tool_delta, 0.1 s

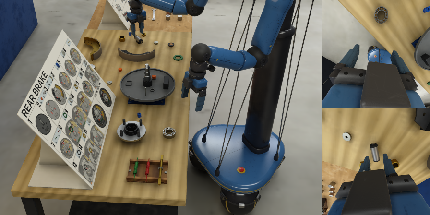R -143 1112 2046, 0 100 0, -85 0 -53, 39. L 116 1042 1326, -12 99 -7, -51 0 86, 94. Base. Camera 2038, -1 63 78, 100 1 0

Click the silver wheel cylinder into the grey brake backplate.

R502499506 L500500500 B500500500
